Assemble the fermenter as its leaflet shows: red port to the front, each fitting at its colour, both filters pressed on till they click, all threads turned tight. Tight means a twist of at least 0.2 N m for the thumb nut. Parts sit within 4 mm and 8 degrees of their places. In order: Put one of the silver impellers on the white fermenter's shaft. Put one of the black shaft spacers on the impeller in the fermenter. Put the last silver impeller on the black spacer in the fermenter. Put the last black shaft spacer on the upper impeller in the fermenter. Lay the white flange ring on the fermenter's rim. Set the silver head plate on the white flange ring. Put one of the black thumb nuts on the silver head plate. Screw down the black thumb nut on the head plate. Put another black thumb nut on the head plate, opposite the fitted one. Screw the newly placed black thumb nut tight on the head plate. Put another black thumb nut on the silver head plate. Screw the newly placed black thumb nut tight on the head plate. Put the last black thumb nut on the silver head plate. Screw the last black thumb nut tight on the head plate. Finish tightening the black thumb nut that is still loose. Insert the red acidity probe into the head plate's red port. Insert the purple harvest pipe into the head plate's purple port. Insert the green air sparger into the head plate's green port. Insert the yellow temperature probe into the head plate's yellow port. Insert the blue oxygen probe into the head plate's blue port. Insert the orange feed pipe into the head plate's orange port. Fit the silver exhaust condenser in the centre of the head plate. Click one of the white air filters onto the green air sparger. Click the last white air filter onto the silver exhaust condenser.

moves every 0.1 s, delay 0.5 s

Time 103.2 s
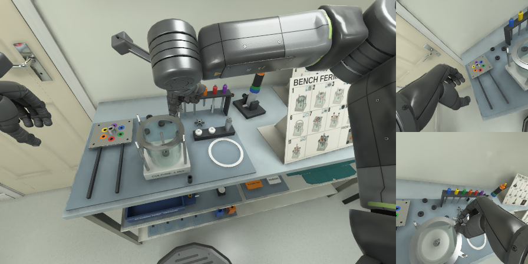C548 R485566332477597508533500594005t515532624i516559625m507545562r489543556l478542551e565514312 L422556305500600500528500404039t515480625i521426626m504426625r488425622l473423609e369537239 E487541

hold
hold
hold
hold
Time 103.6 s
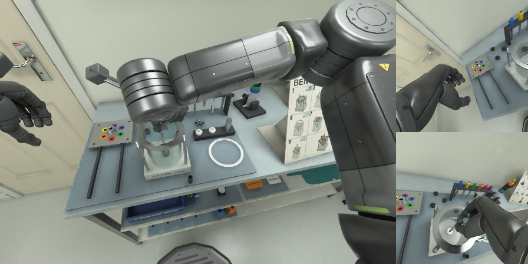C548 R478574326476597508532500595005t515532624i516559625m507545562r489543556l478542551e559517314 L422556305500600500528500404039t515480625i521426626m504426625r488425622l473423609e369537240 E487541

R502499500
hold
R502499500
hold
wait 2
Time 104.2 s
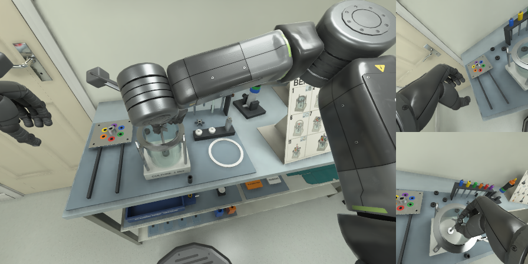C548 R478574326476597508532500595005t515532624i516559625m507545562r489543556l478542551e558517314 L422556305500600500528500404039t515480625i521426626m504426625r488425622l473423609e369537239 E487541

R501500499499500500500
R501501499
R501502499498500500500
R501502499498500500500
R501503499
R501504499
R501505499
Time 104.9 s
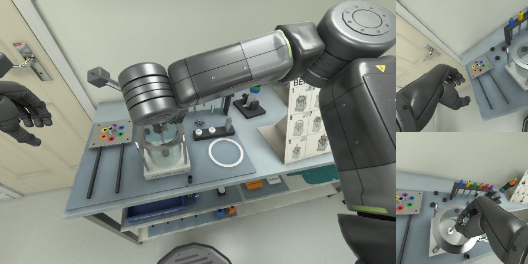C548 R478575326476597508532500595005t515532624i516559625m507545562r489543556l478542551e559517314 L422556305500600500528500404039t515480625i521426626m504426625r488425622l473423609e369537239 E487541

R501505499
R501504499
hold
Rt503513496
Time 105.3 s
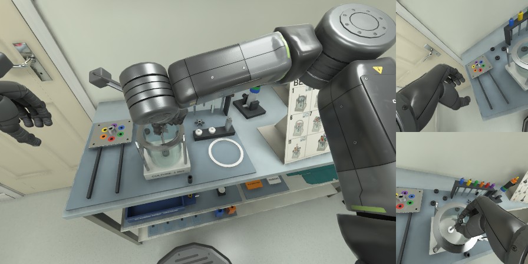C548 R478576326476597505532502595005t515532624i516559625m507545562r489543556l478542551e559519314 L422556305500600500528500404039t515480625i521426626m504426625r488425622l473423609e369537239 E487541

hold
hold
R501502500499500499500
R500504500499500496500
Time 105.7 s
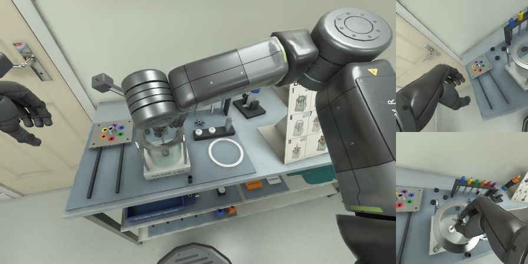C548 R478578326476597505532502595005t516532624i516559625m507545562r489543556l478542551e558519315 L422556305500600500528500404039t515480625i521426626m504426625r488425622l473423609e369537239 E487541

R500504500498500493500
R500502500497500491500
R499501500497500490500
R499501500497500490500
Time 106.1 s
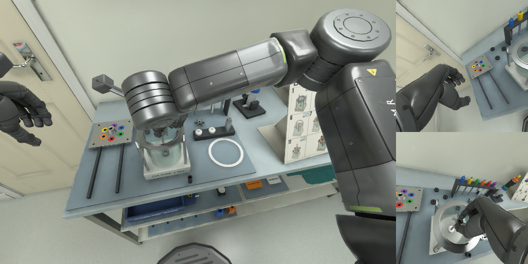C548 R478579326476597505532502595005t516532624i516559625m507545562r489543556l478542551e558519315 L422556305500600500528500404039t515480625i521426626m504426625r488425622l473423609e369537239 E487541

R499503500497499491500
R500506500497499492500
R500511500498500495500
R501514500
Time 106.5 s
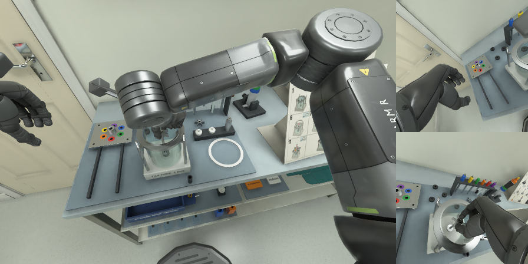C548 R478580326484599503532503595005t517532624i516559625m507545562r489543556l478542551e555519315 L422556305500600500528500404039t515480625i521426626m504426625r488425622l473423609e369537240 E487541

R501511499
hold
Rt500513496i501489496
hold
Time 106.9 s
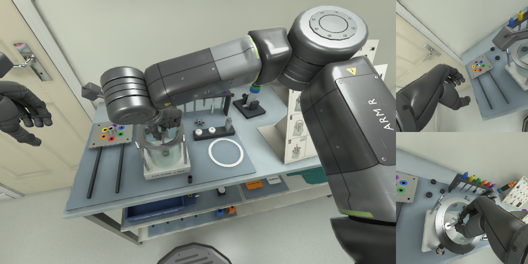C548 R478582326497600498531503595005t517532624i516559625m507545562r489543556l478542551e549519314 L422556305500600500528500404039t515480625i521426626m504426625r488425622l473423609e369537240 E487541

hold
Rt501506498i501494498
Rt501500500i500499500
Rt501499500i500501500
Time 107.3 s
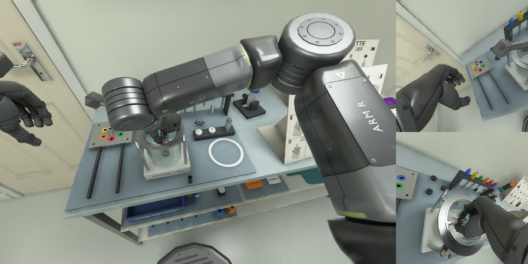C548 R478586326499600497532503595005t517532624i516559625m507545562r489543556l478542551e547521315 L422556305500600500528500404039t515480625i521426626m504426625r488425622l473423609e369537240 E487541

Rt500498500i500502500
Rt500498500i500502500
Rt500497500i500502500
R501499500t499494500i499507500m500499504r500499502l500498503
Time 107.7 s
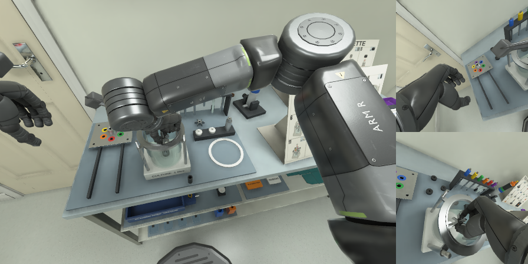C548 R478586326499600497532503595006t516531624i516559625m507545562r489543556l478542551e547521315 L422556305500600500528500404039t515480625i521426626m504426625r488425622l473423609e369537240 E487541

Rt499496500r500498506l500499503
Rt499499500m500499508r500500505l501498506
Rt499501500i500501500m500500504r500500503l501499503
Rr500500502
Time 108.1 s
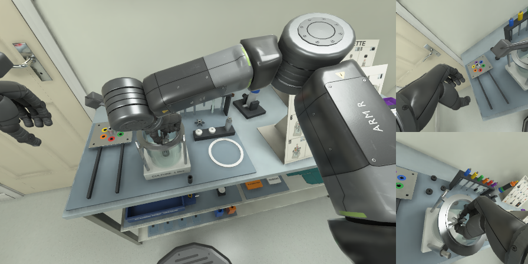C548 R478586326499600497532503595009t517529624i516561626m507545562r489543556l478542551e547521315 L422556305500600500528500404039t515480625i521426626m504426625r488425622l473423609e369537239 E487541

Rm500500502r500500502l500500502
hold
Rr500500502
Rm500500502l500500502
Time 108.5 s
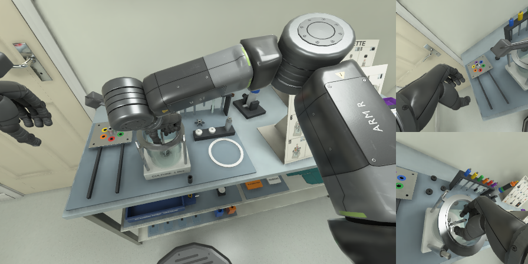C548 R478586326499600497532503595016t516525624i515568626m507544567r490541561l478541554e547521315 L422556305500600500528500404039t515480625i521426626m504426625r488425622l473423609e369537239 E487541

R501496499t500498500i500502500m500500502
R501485499t500495500i500505500m500500502r500499501l501500501
R502470499m499500502
R504456497501503500500r500499501l501499501
R508451493501505500500e503466485
R518457482501509501500e511456479
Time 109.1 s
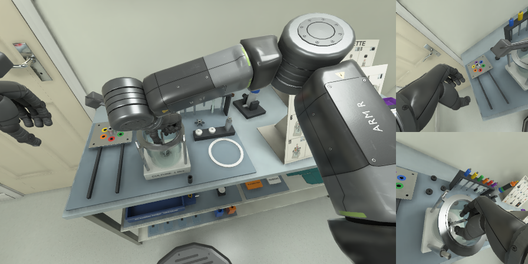C548 R478586326499600497532503595015t515526625i515568626m507543572r490541564l478540558e547521315 L422556305500600500528500404039t515480625i521426626m504426625r488425622l473423609e369537239 E487541

R529469472502512501500e516455476
R537487465502513501500e519465479
R539503464501513501500e517472481
R534523469501513501500e507486490
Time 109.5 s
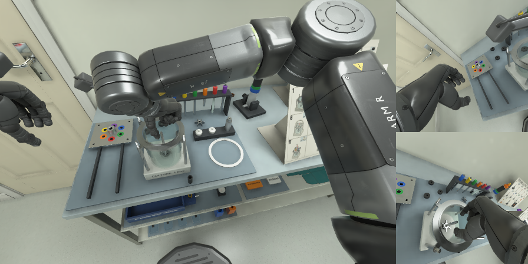C548 R479574325499600498534503594022t515521625i515573626m506543574r490540566l479539560e549516313 L422556305500600500528500404039t515480625i521426626m504426625r488425622l473423609e369537239 E487541

R526538475501514501500e495500500
R517550484501513501500e483513509
R509554492501512501500e477523515
R504554496501511502500e476532519
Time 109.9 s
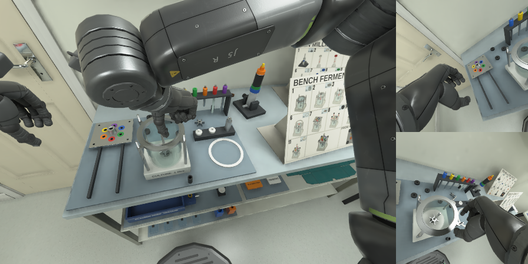C548 R490564315497600501548501588022t515521625i515573626m506543574r490540566l479539560e554500305 L422556305500600500528500404039t515480625i521426626m504426625r488425622l473423609e369537240 E487541

R502553497501510502500
R502545498501509501500
R501535499501507501500
R501519499
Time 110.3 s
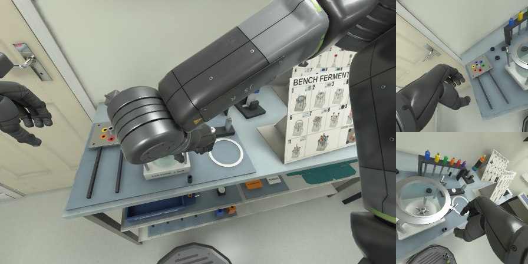C548 R498580306495600504563500578022t515521625i515573626m506543574r490540566l479539560e553498304 L422556305500600500528500404039t515480625i521426626m504426625r488425622l473423609e369538240 E487541

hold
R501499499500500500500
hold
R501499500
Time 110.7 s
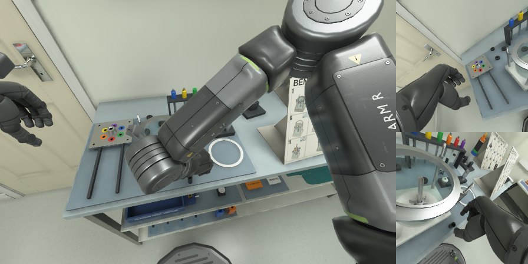C548 R499600305494600506573500568022t515521625i515573626m506543574r490540566l479539560e544511310 L422556305500600500528500404039t515480625i521426626m504426625r488425622l473423609e369537240 E487541

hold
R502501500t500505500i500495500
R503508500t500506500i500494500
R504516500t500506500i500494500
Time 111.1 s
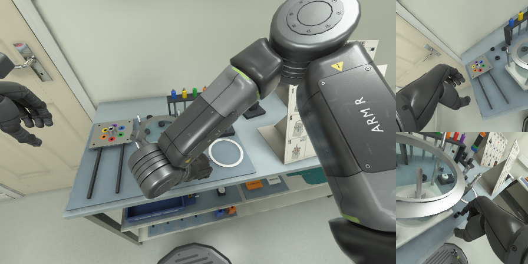C548 R499603305494600506574500567022t515521625i515573626m506543574r490540566l479539560e542514312 L422556305500600500528500404039t515480625i521426626m504426625r488425622l473423609e369537240 E487541

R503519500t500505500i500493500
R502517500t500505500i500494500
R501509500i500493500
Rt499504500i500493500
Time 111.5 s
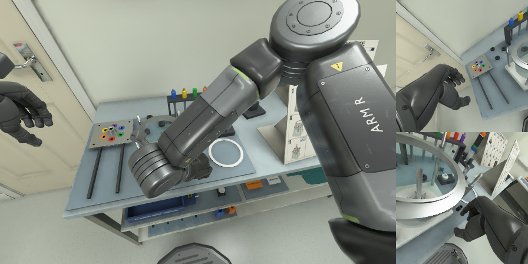C548 R499604306494600506574500567019t515523625i515571626m506543574r490540566l479539560e542514312 L422556305500600500528500404039t515480625i521426626m504426625r488425622l473423609e369537240 E487541

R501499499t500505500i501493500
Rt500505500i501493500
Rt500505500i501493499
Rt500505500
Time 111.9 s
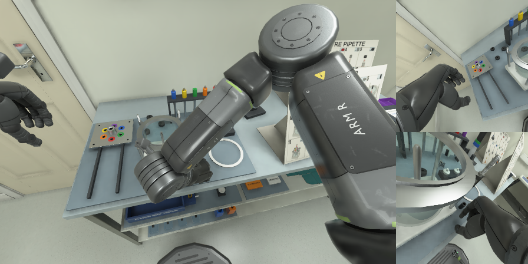C548 R500611306494600506574500567008t515530625i516562626m506543574r490540566l479539560e540520313 L422556305500600500528500404039t515480625i521426626m504426625r488425622l473423609e369537240 E487541

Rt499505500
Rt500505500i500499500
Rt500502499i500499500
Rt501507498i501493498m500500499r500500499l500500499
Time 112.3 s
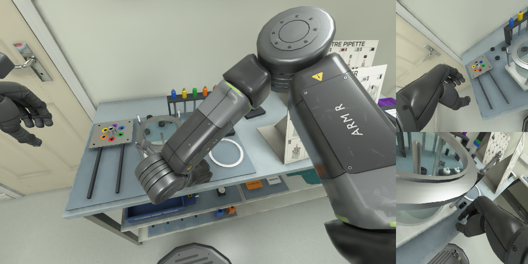C548 R500611306494600506574500567000t515535625i516555626m506543574r490540566l479539560e540520313 L422556305500600500528500404039t515480625i521426626m504426625r488425622l473423609e369537240 E487541

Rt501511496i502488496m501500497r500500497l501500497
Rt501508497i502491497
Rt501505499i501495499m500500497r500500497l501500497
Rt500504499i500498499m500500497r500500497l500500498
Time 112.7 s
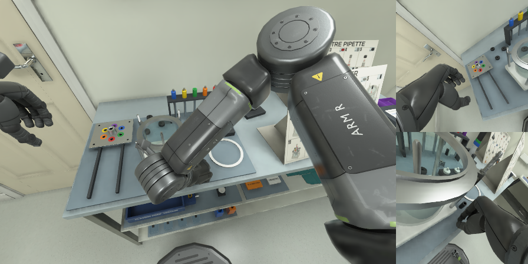C548 R500611306494600506574500567000t515540625i516553626m506543574r490540566l479539560e540520313 L422556305500600500528500404039t515480625i521426626m504426625r488425622l473423609e369537240 E487541

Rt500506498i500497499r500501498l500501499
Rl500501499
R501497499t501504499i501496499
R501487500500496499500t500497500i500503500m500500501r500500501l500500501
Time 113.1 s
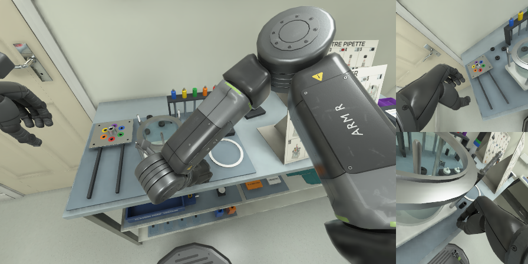C548 R500611306494600506574500567000t515540624i517550625m507543571r490540563l479539557e540520313 L422556305500600500528500404039t515480625i521426626m504426625r488425622l473423609e369537240 E487541

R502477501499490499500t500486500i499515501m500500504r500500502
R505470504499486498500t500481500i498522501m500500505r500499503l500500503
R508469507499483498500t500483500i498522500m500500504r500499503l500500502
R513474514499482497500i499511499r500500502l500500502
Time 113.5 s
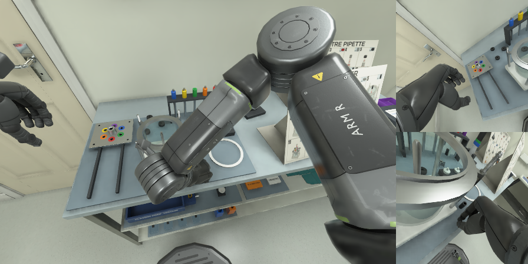C548 R500611306494600506574500567000t515541624i517552626m506543569r490541561l479540555e540520313 L422556305500600500528500404039t515480625i521426626m504426625r488425622l473423609e369537240 E487541

R517483519498482497500r500500502
R519496521498483498500t500499500
R518507519498484498500i500499499r500500501l501500501
R513515513499486498500t500501500
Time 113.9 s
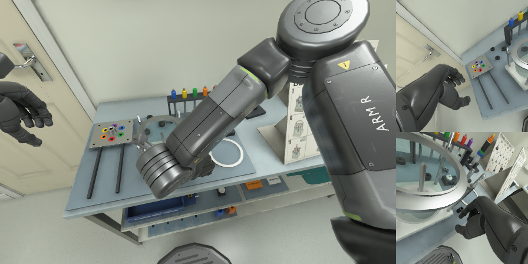C548 R501602307495600505564499577014t515526625i516567627m506543573r490540563l478540557e545514312 L422556305500600500528500404039t515480625i521426626m504426625r488425622l473423609e369537240 E487541

R507518507500489498500
R503512502500494499500
hold
hold
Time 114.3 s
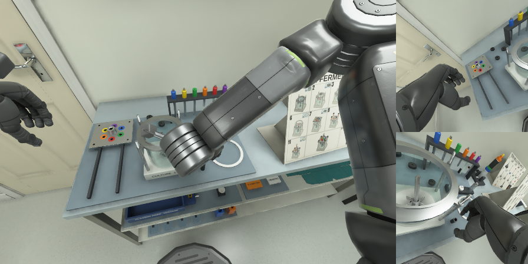C548 R507598314498600501544500590024t515520624i515574626m506543574r490540566l478540559e559509310 L422556305500600500528500404039t515480625i521426626m504426625r488425622l473423609e369537240 E487541

R501501499
R500508500t500505500i500496500e495502502
R500516500
R500519500t500505500i500496500
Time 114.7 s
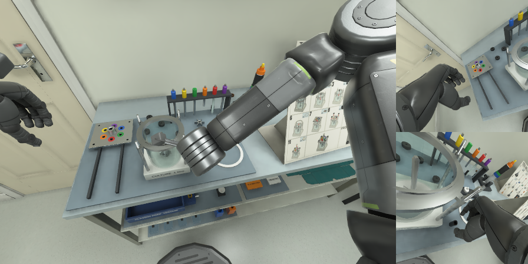C548 R509603317500600500532500595022t515521624i515573625m506543574r490540566l479540560e565513311 L422556305500600500528500404039t515480625i521426626m504426625r488425622l473423609e369538239 E487541

R500517500t500504500i500496500
R500510499t500504500i500496500
Rt500504500i500496500
Rt500504500i500496500
Rt500504500i500496500
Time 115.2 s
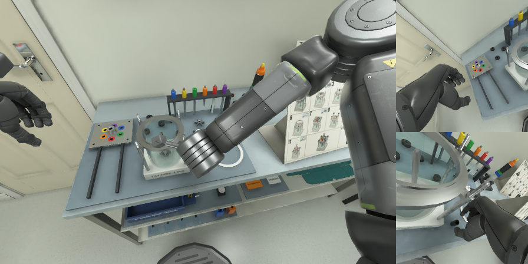C548 R509606317500600500532500595018t515524624i515570625m506543574r490540566l479540560e563514312 L422556305500600500528500404039t515480625i521426626m504426625r488425622l473423609e369537239 E487541

Rt500504500i500496500
Rt500504500i500495500
Rt500504500i500495500
Rt500501500i500499500
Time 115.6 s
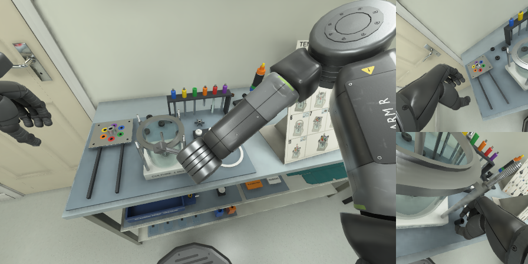C548 R509611317500600500532500595011t515529624i515566625m506543574r490540566l479540560e561517314 L422556305500600500528500404039t515480625i521426626m504426625r488425622l473423609e369537239 E487541

Rt501505498i501496498r500500499l500500499
R502492500t501509497i502492497m500500497r500500497l500500497
R502480500t501512496i502489496
R501465500m500500497r500500497
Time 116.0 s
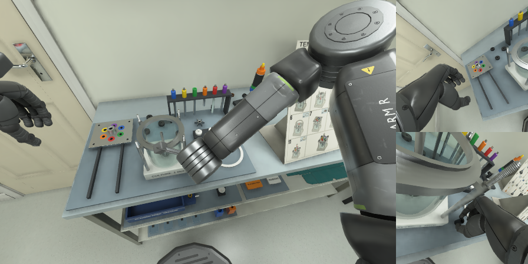C548 R509611317500600500532500595004t515533625i515561626m506543574r490540566l479540560e561517314 L422556305500600500528500404039t515480625i521426626m504426625r488425622l473423609e369537239 E487541

R500453499m500500497r500500497l501500498
R498447499t501510497m500500497l501501498
R497443500t501509497i501491497m500500497r500500497l501501498e516467478
R494443502t501510497i501490497m500500497r500500497l500500498
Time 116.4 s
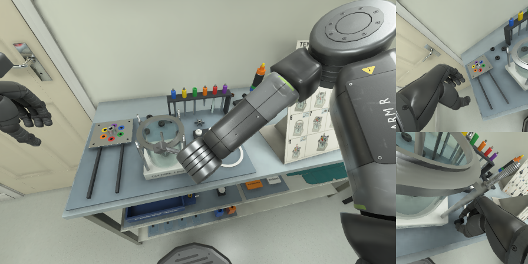C548 R509610317500600500532500595003t515534624i516560625m506543573r490540565l479540558e561517314 L422556305500600500528500404039t515480625i521426626m504426625r488425622l473423609e369537239 E487541

R490443503t501508498i501492498m500500497l500500498
R484446503t501509497i501491497m500500497r500501498l500500498
R476451505t501508497m500500497r500501498l500501498
R465464508t501507498i501493498m500501498
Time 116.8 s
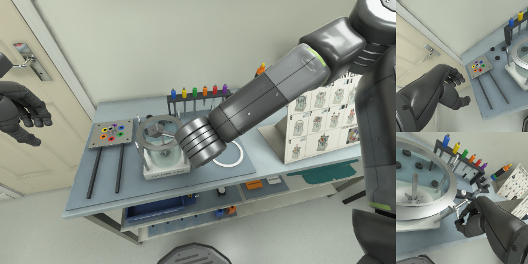C548 R509594317500600500532500595002t515535624i516560625m507543569r490540561l479540555e567507308 L422556305500600500528500404039t515480625i521426626m504426625r488425622l473423609e369537239 E487541

R455479511t501506498i501494498m500501498r500501499e459493499
R452498512t501506499i501496499m500501500r499502500e452501503
R454513511t501507498i501494498e452508506
R466522508t501508498i501493498
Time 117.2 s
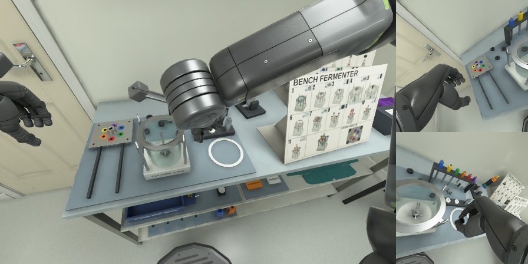C548 R504571318500600500532500595002t515535624i516560625m507544566r490540558l479540553e571496300 L422556305500600500528500404039t515480625i521426626m504426625r488425622l473423609e369537240 E487541

R481525505t501509497i501491497r500501499
R493520502t501510497i501490497m500500499
Rt501506498i501494498
Rt501504499i501496499m500500501r500500501
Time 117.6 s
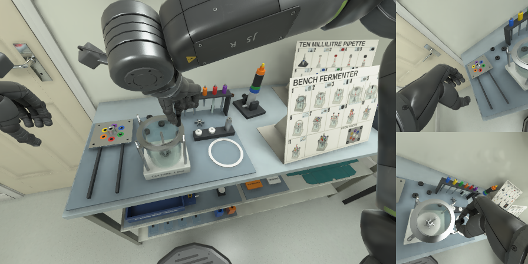C548 R485563323501600499532500595003t515534624i516560625m507545563r490542557l478541552e552495301 L422556305500600500528500404039t515480625i521426626m504426625r488425622l473423609e369537240 E487541

Rl500500501
R501499499i500496499m500499503r500499502l500500502
hold
R500501500
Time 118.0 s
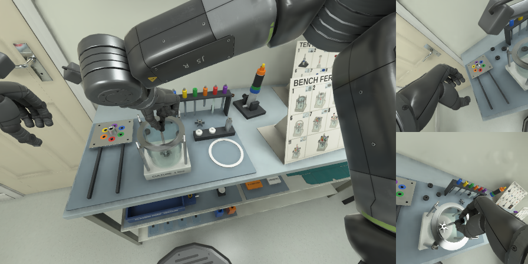C548 R478571325501600499532500595003t515535624i516560625m507545564r490543557l478541551e546499303 L422556305500600500528500404039t515480625i521426626m504426625r488425622l473423609e369537240 E487541

R500503500501500501500
R500504500
R500504499
R500503500
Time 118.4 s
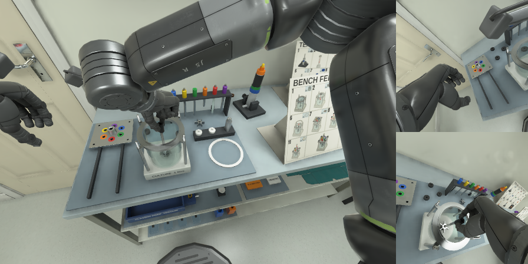C548 R478572326500600500532500595003t516534624i516561625m507544565r490542558l478541552e545499303 L422556305500600500528500404039t515480625i521426626m504426625r488425622l473423609e369537240 E487541

R501504500
R501504499
R501504499
hold
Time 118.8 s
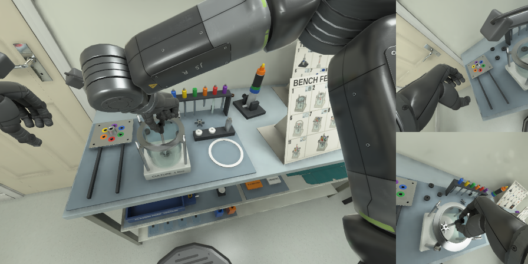C548 R477573326500600501532500595003t516534624i515561625m507544566r490542559l478541553e545499303 L422556305500600500528500404039t515480625i521426626m504426625r488425622l473423609e369537240 E487541

hold
hold
R502506499
R501513499
